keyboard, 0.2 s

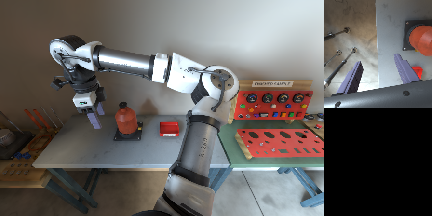R -223 312 332, 1 100 -1, -19 1 98, 62. Base. Camera 1475, 0 63 78, 100 0 0

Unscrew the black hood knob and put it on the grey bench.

> d1 f4 w26 e21
